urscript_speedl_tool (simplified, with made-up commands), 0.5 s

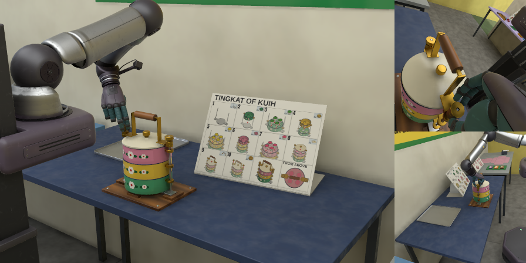R -242 448 1512, 17 99 3, 17 1 -99, 29, tips 15 25 124, 24 68 125, 6 69 126, -10 41 64, -22 40 58. Base. Camera 659, 0 30 95, 100 1 0

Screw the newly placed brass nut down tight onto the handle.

speedl(in_tool([0.000, 0.000, 0.000, 0.02, 0.01, -0.07]), a=5)
rq_move(176)
set_thumb([0.000, 0.000, 0.000])
set_index([0.000, 0.002, 0.000])
set_middle([0.000, 0.000, 0.000])
set_ring([0.000, -0.002, 0.003])
set_little([0.002, -0.002, 0.002])
set_base([0.000, 0.000, 0.000])
